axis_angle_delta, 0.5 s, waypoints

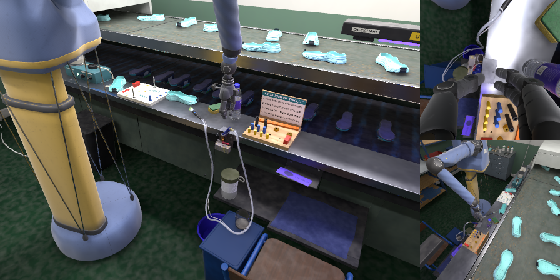R 287 -775 855, 7 2 -100, 98 -16 7, 20, tips 0 -22 176, 15 21 179, -15 20 178. Base. Camera -1010 -1080 1562, 80 24 -55, 30 -95 1

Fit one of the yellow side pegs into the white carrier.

position: -2.6 -14.5 -0.4; rotation: -0.06 0.00 -1.00 6.8; thumb: 0.0 0.0 0.0; index: 0.0 0.0 0.0; middle: 0.0 0.0 0.0
base: 0.0 0.0 0.0
